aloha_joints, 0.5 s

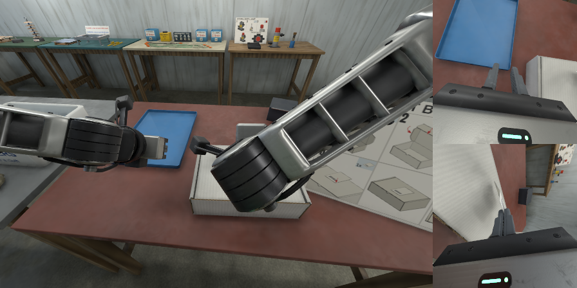R joints 117 11 -112 133 -120 99 37, 392 -61 183, 79 -19 -59, 60 1 80, 0. L joints 114 55 -123 139 -138 69 94, 431 186 137, 69 -3 -72, -6 -100 -2, 26. Torso joints 362. Base. Head 3 42. Camera 123 5 441, 74 4 -67, 6 -100 0
[1.992, 0.961, -2.154, 2.432, -2.404, 1.196, 1.634, 0.24, 2.044, 0.187, -1.950, 2.326, -2.088, 1.720, 0.653, 0.00, 0.362, 0.000, 0.000, 0.000, 0.059, 0.738]

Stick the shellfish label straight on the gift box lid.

[1.992, 0.961, -2.154, 2.432, -2.404, 1.196, 1.634, 0.24, 2.010, 0.156, -1.977, 2.339, -2.117, 1.738, 0.705, 0.00, 0.362, 0.000, 0.000, 0.000, 0.059, 0.737]
